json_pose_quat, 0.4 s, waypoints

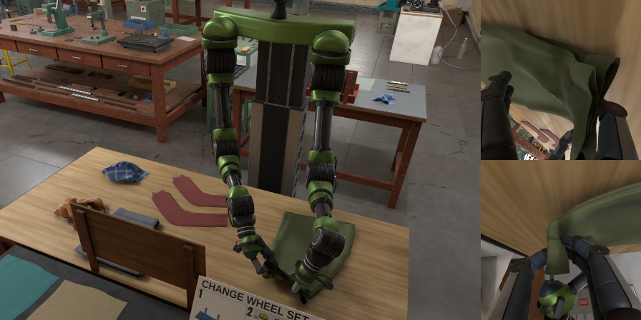R 625 216 870, 2 65 -76, -100 5 1, 0, tips 0 -8 146, 12 6 147, -12 7 148. L 607 317 847, -40 -15 -90, 88 -34 -34, 89, tips 0 26 145, 12 -80 144, -12 -80 144. Base. Camera 1465 406 1832, -79 -30 -53, -37 93 3
{"right": {"position": [0.625, 0.216, 0.870], "rotation": [0.245, -0.647, 0.680, 0.242], "gripper": 0.000, "thumb": [0.000, -0.008, 0.146], "index": [0.012, 0.006, 0.147], "middle": [-0.012, 0.007, 0.148]}, "left": {"position": [0.607, 0.317, 0.847], "rotation": [0.060, -0.791, -0.571, 0.212], "gripper": 0.089, "thumb": [0.000, 0.026, 0.145], "index": [0.012, -0.080, 0.144], "middle": [-0.012, -0.080, 0.144]}, "base": [0.000, 0.000, 0.000]}

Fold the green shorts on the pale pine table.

{"right": {"position": [0.626, 0.215, 0.866], "rotation": [0.246, -0.647, 0.680, 0.242], "thumb": [0.000, 0.022, 0.127], "index": [0.012, -0.018, 0.133], "middle": [-0.012, -0.020, 0.133]}, "left": {"position": [0.606, 0.332, 0.856], "rotation": [0.077, -0.775, -0.595, 0.201], "middle": [-0.012, -0.081, 0.144]}}
